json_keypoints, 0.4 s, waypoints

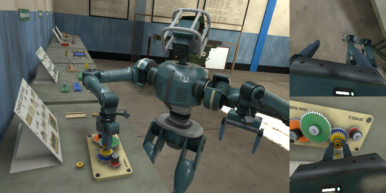R 476 -101 87, 0 0 -100, 25 97 0, 26. L 272 373 208, -1 0 -100, 0 -100 0, 110. Base. Camera 1051 427 607, -80 -50 -34, -56 82 10
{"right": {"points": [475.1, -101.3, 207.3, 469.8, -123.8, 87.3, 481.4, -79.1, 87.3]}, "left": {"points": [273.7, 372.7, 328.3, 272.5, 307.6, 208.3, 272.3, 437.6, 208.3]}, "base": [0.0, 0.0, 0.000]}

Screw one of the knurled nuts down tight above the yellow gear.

{"right": {"points": [474.9, -101.6, 207.9, 459.5, -110.1, 87.9, 491.4, -94.4, 88.0]}, "left": {"points": [272.4, 372.5, 328.1, 272.5, 307.4, 208.2, 272.3, 437.4, 208.0]}, "base": [-0.3, -0.4, 0.000]}
